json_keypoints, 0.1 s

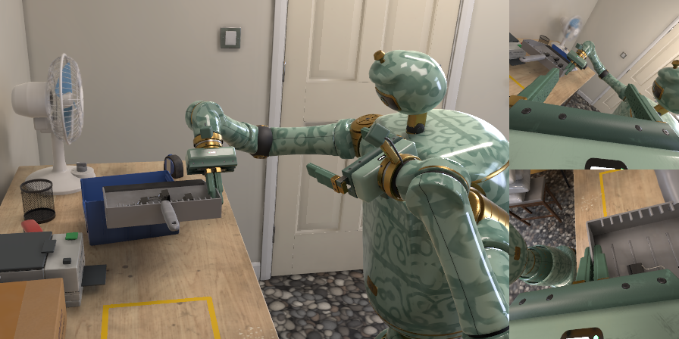R 521 -88 1032, -6 69 -72, 100 9 1, 3. L 359 223 1258, 33 -94 -7, -86 -33 38, 110. Camera 689 1061 1585, -20 -90 -38, -98 20 4
{"right": {"points": [527.8, -170.9, 1118.5, 509.6, -89.0, 1032.0, 532.2, -86.9, 1032.1]}, "left": {"points": [319.2, 336.2, 1266.7, 302.5, 201.8, 1283.1, 414.9, 244.6, 1233.8]}}

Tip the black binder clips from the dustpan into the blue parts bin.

{"right": {"points": [555.8, -207.1, 1117.9, 537.3, -124.8, 1032.0, 557.1, -122.4, 1032.4]}, "left": {"points": [318.8, 336.4, 1266.9, 302.1, 201.9, 1283.2, 414.5, 244.8, 1234.0]}}
